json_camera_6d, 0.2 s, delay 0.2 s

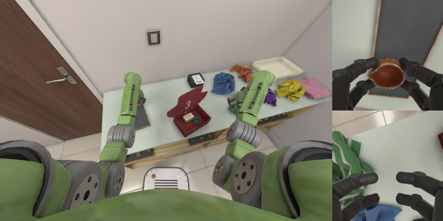R 466 -34 757, 0 45 89, -100 0 0, 24, tips 18 -21 131, 18 20 130, -18 20 130, -18 -21 131. L -209 -58 829, -10 44 89, -85 42 -31, 31, tips 19 25 146, 18 -22 146, -18 -23 146, -18 25 146. Base. Head 0 57. Camera 765, 0 -54 -84
{"right": {"position": [0.466, -0.034, 0.757], "rotation": [0.002, 0.893, -0.450, -1.000, 0.001, -0.003], "gripper": 0.024, "thumb": [0.018, -0.021, 0.131], "index": [0.018, 0.020, 0.130], "middle": [-0.018, 0.020, 0.130], "ring": [-0.018, -0.021, 0.131]}, "left": {"position": [-0.209, -0.058, 0.829], "rotation": [0.511, 0.793, -0.333, -0.854, 0.422, -0.306], "gripper": 0.031, "thumb": [0.019, 0.025, 0.146], "index": [0.018, -0.022, 0.146], "middle": [-0.018, -0.023, 0.146], "ring": [-0.018, 0.025, 0.146]}, "base": [0.000, 0.000, 0.000], "head": [0.001, 1.001]}

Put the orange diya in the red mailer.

{"right": {"position": [0.466, -0.035, 0.757], "rotation": [0.002, 0.893, -0.450, -1.000, 0.002, -0.002], "gripper": 0.025, "thumb": [0.018, -0.020, 0.131], "index": [0.018, 0.019, 0.130], "middle": [-0.018, 0.019, 0.130], "ring": [-0.018, -0.021, 0.131]}, "left": {"position": [-0.143, 0.007, 0.773], "rotation": [0.511, 0.769, -0.384, -0.852, 0.394, -0.345], "gripper": 0.016, "thumb": [0.019, 0.016, 0.144], "index": [0.018, -0.010, 0.142], "middle": [-0.018, -0.010, 0.143], "ring": [-0.018, 0.013, 0.142]}, "base": [0.000, 0.000, 0.000], "head": [0.000, 1.001]}
